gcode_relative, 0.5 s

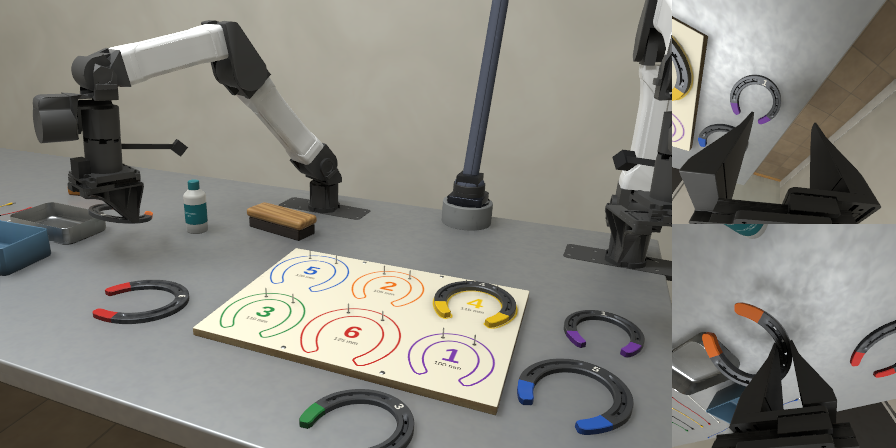R 431 -483 58, 3 -6 -100, 28 96 -5, 17. L 295 320 93, 7 2 -100, -35 94 0, 75. Camera 1122 270 404, -83 -42 -35, -46 89 1

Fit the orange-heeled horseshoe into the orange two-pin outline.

T1 G91 G1 X51.7 Y82.8 Z-0.5 A-4.4 B3.6 C36.5 S7.0
T2 G91 G1 X0.0 Y0.0 Z0.0 A0.0 B0.0 C0.0 S74.9
